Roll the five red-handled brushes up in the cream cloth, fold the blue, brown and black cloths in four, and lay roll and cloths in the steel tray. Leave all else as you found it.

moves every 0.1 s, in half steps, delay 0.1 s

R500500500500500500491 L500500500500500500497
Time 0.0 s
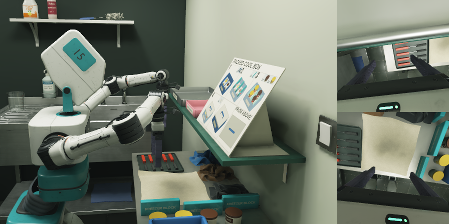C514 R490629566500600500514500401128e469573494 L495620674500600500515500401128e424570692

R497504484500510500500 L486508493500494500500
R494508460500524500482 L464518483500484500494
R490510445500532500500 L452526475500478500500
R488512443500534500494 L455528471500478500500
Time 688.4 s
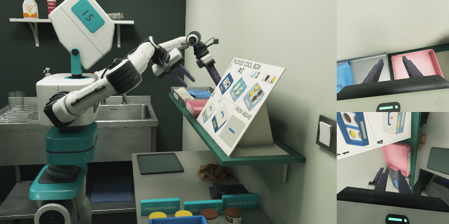C514 R525550590563558551425562523030e467530485 L567561635553585505509500400070e464530651

R501500504
hold
hold
hold
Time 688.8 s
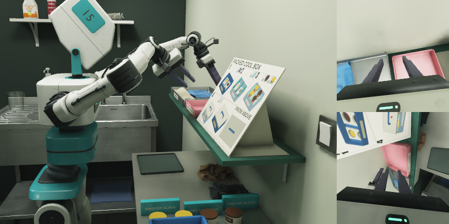C514 R525550591563558551425562523030e468530486 L567561636553585505509500400070e464530652

hold
R492504491503504505500 L480498502500500500496
R484510481507510513500 L460496502500498502492
R477512476509512514500 L442494506
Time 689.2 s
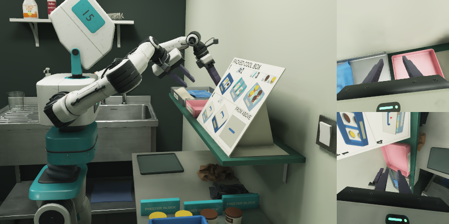C514 R525550590563559551424560524030e467530485 L566561636553585505509500400070e463529655

R476514472509510514500 L433496504498498502496
R473516467509510514500 L427498505499498504500
R470518465509512514500 L423496504499498504496
R470520465507512515500 L421496504
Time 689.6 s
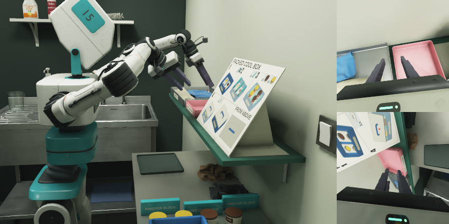C514 R519554583560562550420548536030e464532478 L550559637552585506511500401054e453524672

R471522467507510515500 L423496504499498504496
R471524471509510514500 L429498503
R474528473507512515500 L436500499
R475532477505516515500 L440504498501500504500e472490524
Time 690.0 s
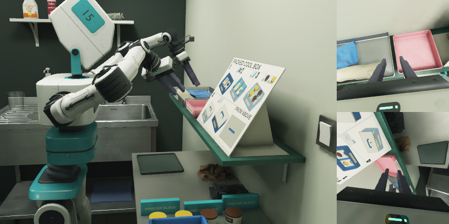C514 R513558577558565549419538544030e461535473 L536559637551586506512500401050e447523680

R475536479501522516500 L442508498499500506496e475490519
R473542477499524516500 L442516496500500508500
R473550479499524516500 L442524498499500506500
R473556479499524516500 L446528495499500506500
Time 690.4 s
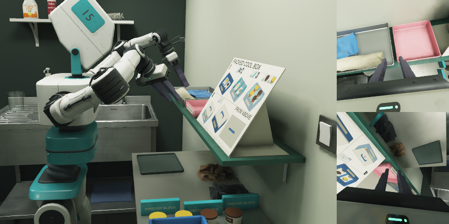C514 R507566572557571542423528557030e460535471 L523560637548588506512500401046e441521685

R474560481499524516500e501496504 L448532497499500506496
R478562482499524516500 L454538497499500506500
R481562486499522516500 L463540498499500506500
R486562491499522516500 L473540498499500506500
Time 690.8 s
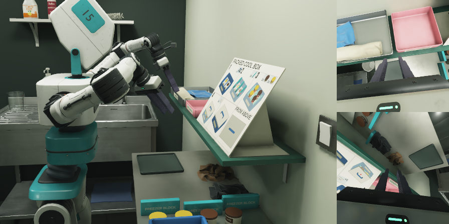C514 R502578568555578532432519571030e460535472 L511567636545589506512500401042e437523691

R492564493499522516500 L483542497
R498562498501520512500 L492544500
R500562502502518508500e521508520 L498546500500500500497e502510508
R503564504501516506500e521510520 L500552500e501512506
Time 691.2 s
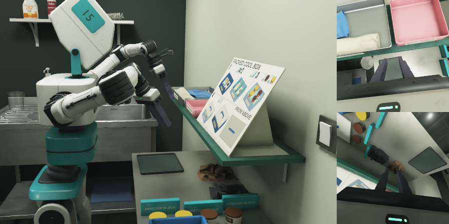C514 R500594566550584523444512582030e465537476 L507578635543590505512500401042e437527694

R503566504501516506500 L500556498e504516507
R505568505503516505500 L500562498500500498500
R508570507503516505500 L502564498
R508570507504516507500 L500568500500500498500
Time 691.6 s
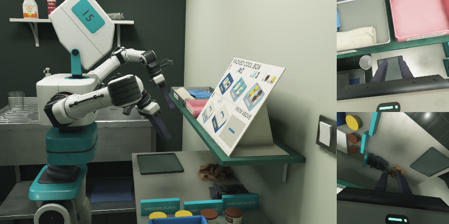C514 R501609567549586518454508588030e471542481 L507591635544590506513500401039e438531695

R510568508504516507500 L500570498
R510566510503516505500 L500570498500500498500
R510564510501516506500e523526530 L502568498e515520501
R512560510501516506500e520524528 L500568498500500498500e514518499
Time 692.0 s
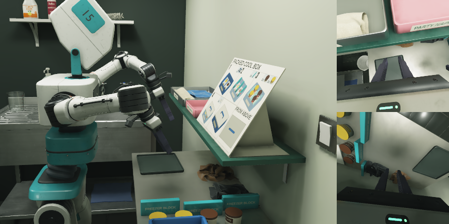C514 R503624569546588514465504594030e476549487 L507606635545589506513500401039e441537696

R513556512503516505500e518526529 L500564498
R514550509503516505500e516530525 L500562498502500498500
R517544511503514505500e513526524 L502558498
R519538512502510500500e512528520 L505554497499500496500
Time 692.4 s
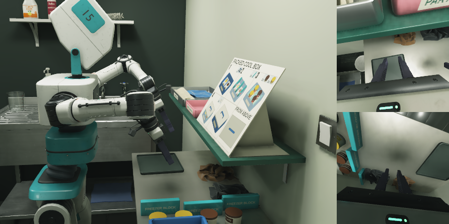C514 R505634571544589510475501597030e479554492 L507618634546589506513500401039e444540695

R526536515501506494500e512526518 L514552497499500494500
R534534517502504491500e510524520 L527554501501500494500
R543534520503504493503e509524525 L539554500501500494497
R550532522501504494500e510522527 L547554500501500494500
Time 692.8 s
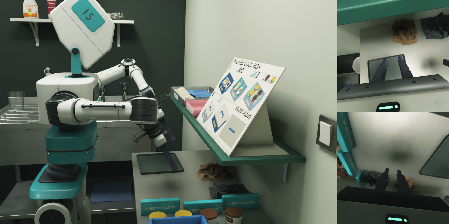C514 R511642575547588509481500598030e482560497 L511630634549587506513500401039e448546694

R554530523500502492500e510522531 L551550501501500494500
R554524523502502491500 L554546503501502494500
R552526522502504491500 L554546503500502492500
R549524520502504491500 L551544501500500492500
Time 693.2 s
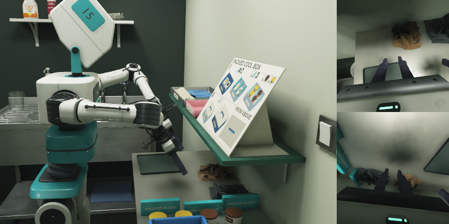C514 R522649580551586508483500599033e484564504 L522641634552585507513500401039e454552690

R545518519502504491500 L549536502501500494500
R536514515502504491500 L539528502501500494500
R527512511500502492500 L527520501501500494500
R515506505501502494500 L515512501
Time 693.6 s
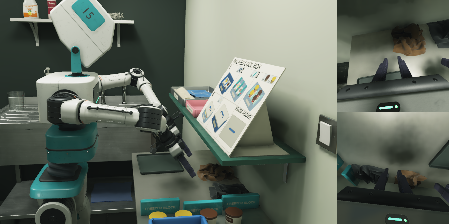C514 R533654584557582507487500599033e485570510 L532650635557582507513500401036e459559685

L506502501500500498497
hold
hold
R500500500
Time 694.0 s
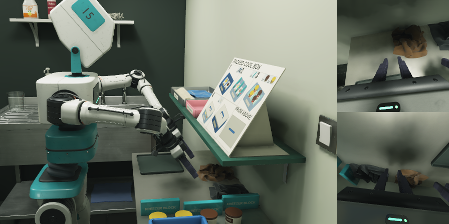C514 R534654584559581507488500599033e485571511 L534651635558581507513500401035e459560685

hold
hold
R515492513500500502500 L499496515
R530490528499500504497 L498498531500500502500
R539492541499500504500 L499504543499500504500
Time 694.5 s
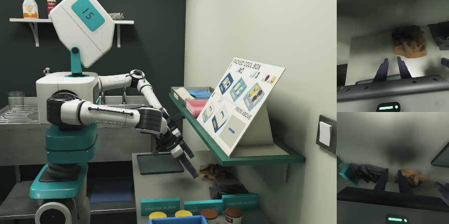C514 R535654585558581507488500599033e485571512 L534651636558581507513500401033e458559686

R542494544499500504500 L501506545498500502497
R538494537501498504500 L500504539498500502500
R532496528501498504500 L499502527500500502500
R521506514 L501500514
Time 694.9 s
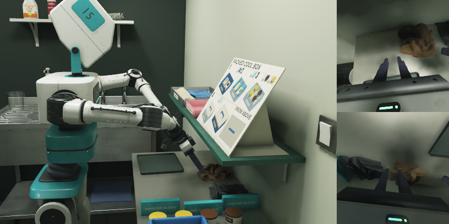C514 R544652595554584507487500599030e485571523 L533652646556583507512499401030e454559692

R512516508 L501500504500500502500
R507524505
R505528503 L500500498
R502526502
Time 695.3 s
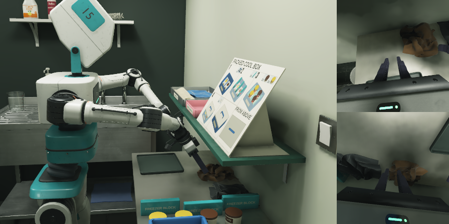C514 R547655597554584507487500599030e485574526 L534652647555583507512500401030e453559692

R502522500
R502520500
R500520500
R500518500
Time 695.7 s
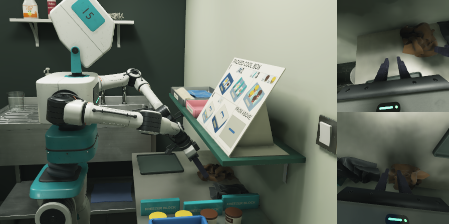C514 R547661597554584507487500599030e484577527 L533652647555583507512500401030e453559692

R500516500
R500514500
R500510500
hold
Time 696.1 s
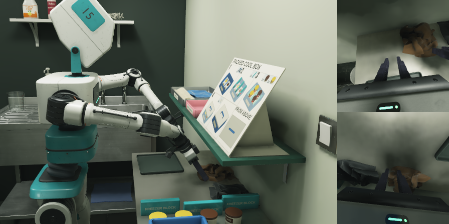C514 R547664597554584507487500599030e484579528 L533652647555583507512500401030e454559692

R500502500
hold
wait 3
R500502500 L500502500
R500504500 L500506502
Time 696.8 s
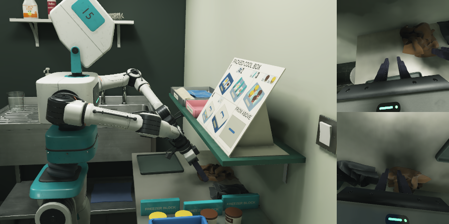C514 R547665597554584507487500599030e483580528 L533652647555583507512500401030e454559692

R500504502
hold
R500502500
R500502498500500500497
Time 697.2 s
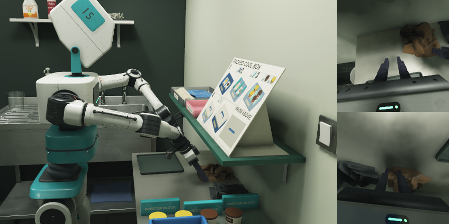C514 R547665597554584507487500599030e483580528 L533652647555583507512500401030e454559692

R500502500500500500494
R500502500
hold
hold
R500502500500500500497
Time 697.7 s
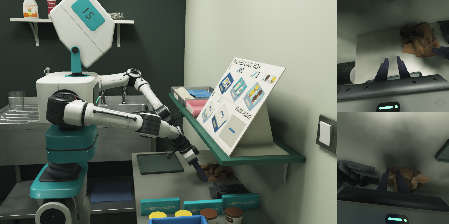C514 R547665597554584507487500599024e483580528 L533652647555583507512500401030e454559692

R498502498500500500497
hold
hold
hold
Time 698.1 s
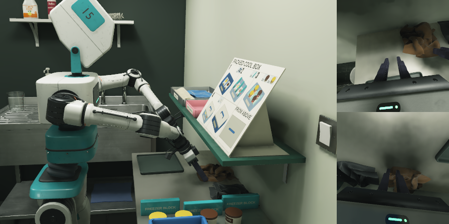C514 R547665597554584507487500599021e483580528 L533652647555583507512500401030e454559692

hold
R500502500
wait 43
R500502500500500502495
hold
hold
hold
hold
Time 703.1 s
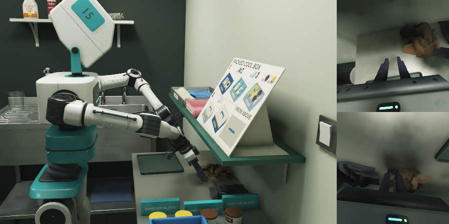C514 R547665597554584508487499599016e483580528 L533652647555583507512500401030e454559692

hold
R500502500498500500496
hold
R498502500
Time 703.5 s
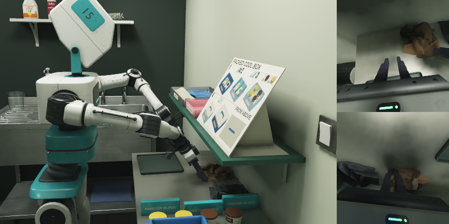C514 R547665597554584507487500599013e483580528 L533652647555583507512500401030e454559692

hold
hold
R500502498500500500497
hold
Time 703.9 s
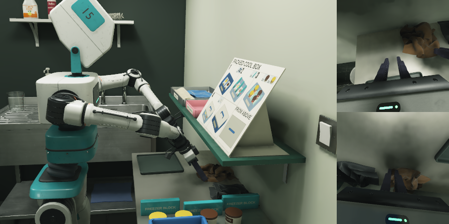C514 R547665597554584507487500599010e483580528 L533652647555583507512500401030e454559692

hold
R500502500500500500497
hold
R498506500
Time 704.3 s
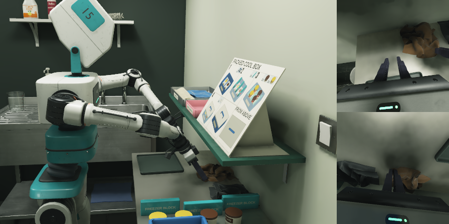C514 R547665597554584507487500599006e483580528 L533652647555583507512500401030e454559692

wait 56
R495500497
R493492495
R495486495e505482495
R497482495500500500495e503480493
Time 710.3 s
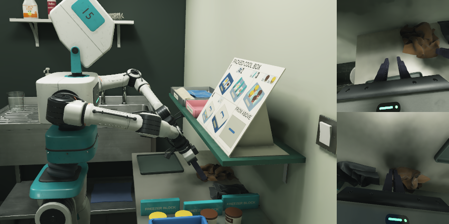C514 R546664596554584507487500599005e484579527 L533652647555583507512500401030e454559692

R496480491
R496482489
R495488487
R492492483
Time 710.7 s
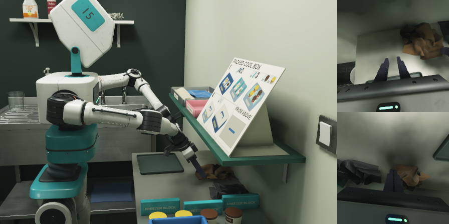C514 R545660594554584507487500599002e484575524 L533652647555583507512500401030e454559692

R493494477
R492496473
R494496473
R492496473
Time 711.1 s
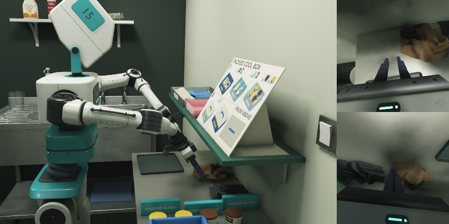C514 R544659590554584507487500599002e485574519 L534652647555583507512500401030e454559692

R494498479
R496498482
hold
R499500496
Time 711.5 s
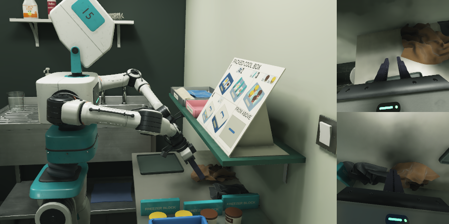C514 R542658585554584507487500599002e485573514 L534652647555583507512500401030e454559692

hold
hold
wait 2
L512504481500488502500
L527510464499476504500
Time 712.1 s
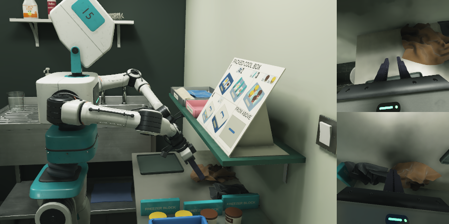C514 R542658584554584507487500599002e485573513 L534652647555583507512500401030e454559692

L533514454499472504500
L530516459501474504500
L522516469500484502500
L516520478
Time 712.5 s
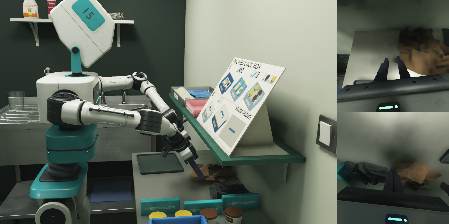C514 R542658584554584507487500599002e485573513 L540655638550585517531500405030e463562678

L512522487
L509522492
L505518495
L502516498
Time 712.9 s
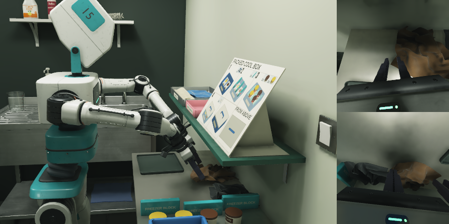C514 R542658584554584507487500599002e485573513 L543660635550585518533500406030e466567673

L500516500
L502516502
L500514500
L500512500
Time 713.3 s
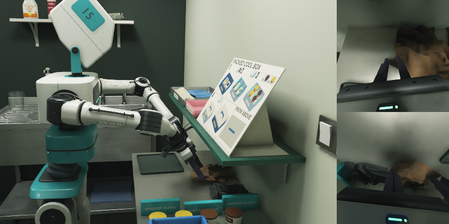C514 R542658584554584507487500599002e485573513 L543663635550585518533500406030e466568672

L500510500
L500508500
hold
hold
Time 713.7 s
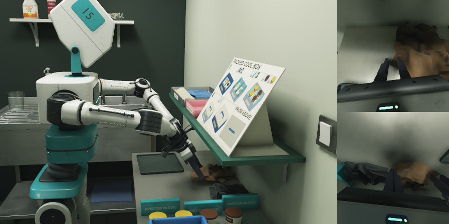C514 R542658584554584507487500599002e485573513 L543665635550585518533500406030e467570672

L496498499
L491494498
L491494498
L491498498
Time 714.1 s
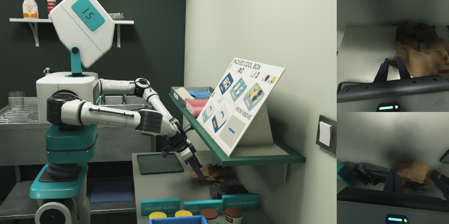C514 R542658584554584507487500599002e485573513 L542665634550585517533500406030e466569672

L496502499
L498504500
L500506500
L500506500
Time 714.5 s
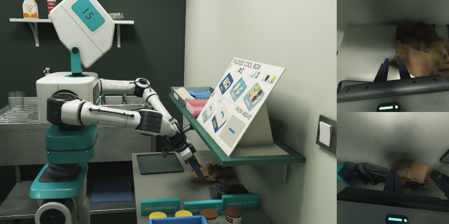C514 R542658584554584507487500599002e485573513 L541665634550585518533500406030e466569672

L500504500
L500504500500500500497
hold
hold
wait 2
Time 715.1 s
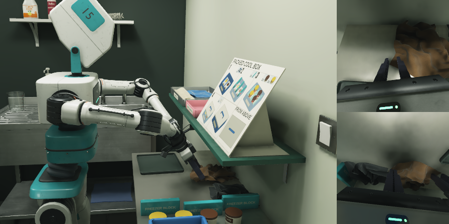C514 R542658584554584507487500599002e485573513 L541665634550585517533500406030e466570672

hold
L498504500500500500496
hold
hold
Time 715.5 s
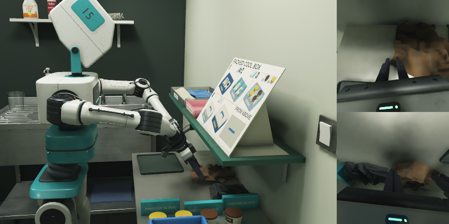C514 R542658584554584507487500599002e485573513 L541665634550585517533500406023e466570672

hold
L498504502500500502496
hold
hold
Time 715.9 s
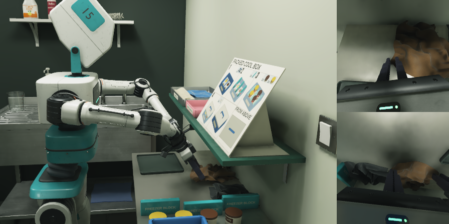C514 R542658584554584507487500599002e485573513 L541665634550585517533500406019e466570672

L500504502500500500496
hold
hold
L498504500500500502496
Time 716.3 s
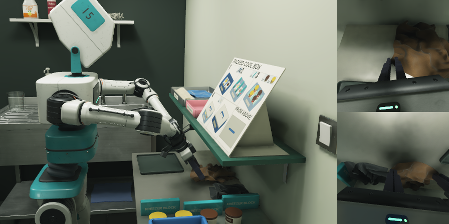C514 R542658584554584507487500599002e485573513 L541665634551585517533499406015e466570672

hold
hold
L500504502500500500497
hold
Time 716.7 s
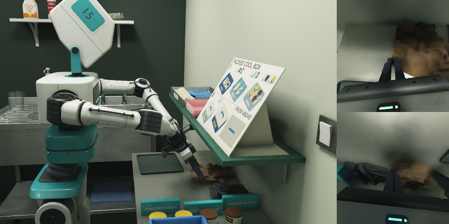C514 R542658584554584507487500599002e485573513 L541665634550585517533499406007e466570672

hold
L498504500500500502497
hold
L498504502500500500505
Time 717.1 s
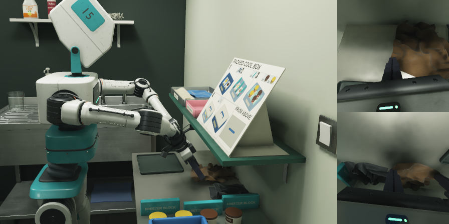C514 R542658584554584507487500599002e485573513 L541665634550585517533500406002e466570672

hold
hold
L500504500
L500504500500500502495
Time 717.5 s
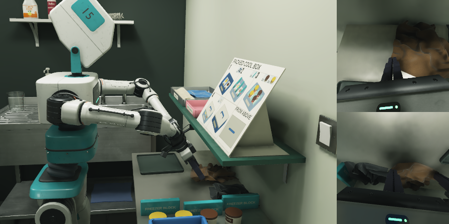C514 R542658584554584507487500599002e485573513 L541665634551585517533499406004e466570673

hold
hold
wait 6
L498502502
L498496502
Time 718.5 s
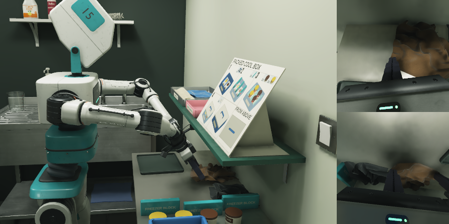C514 R542658584554584507487500599002e485573513 L541665634550585517533500406002e466570673

L496488503
L496480503
L496478501
L496480501
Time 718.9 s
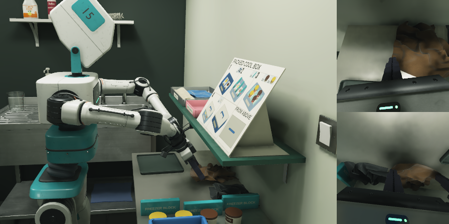C514 R542658584554584507487500599002e485573513 L540663635550585517533500406002e466568674

L498482500
L498488502
hold
hold
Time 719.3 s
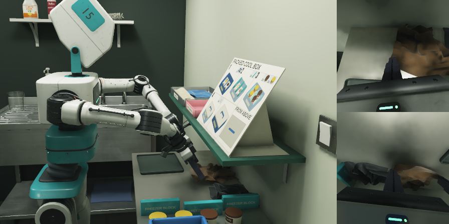C514 R542658584554584507487500599002e485573513 L540659635550585517533500406002e465566675

hold
hold
R489496498 L487496499500502500500
R478494494 L473492496500506500500e494482511
R472490492500500502500 L462488496500508500500e492480518
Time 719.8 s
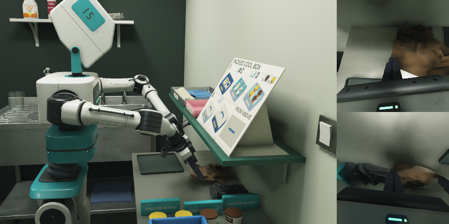C514 R540657584554584507487500599002e485572512 L537658635550585516531500405002e464564677

R467488490 L458486494500506500500
R465486491 L454484493500506500500
R461488490498502502500 L449484492500508500500
R460486486 L449484492500506500500
